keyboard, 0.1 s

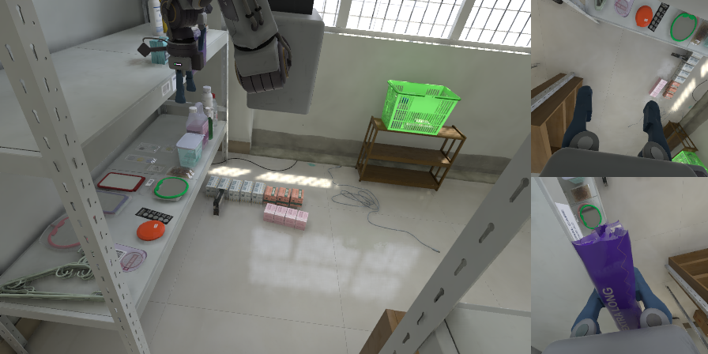R -205 206 969, 0 100 0, 100 0 -10, 20. L -179 263 709, 0 100 0, 9 0 100, 72. Base. Camera 1252, 5 58 81, 100 -8 0

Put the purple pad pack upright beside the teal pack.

R> x1 B 0 11 0.0
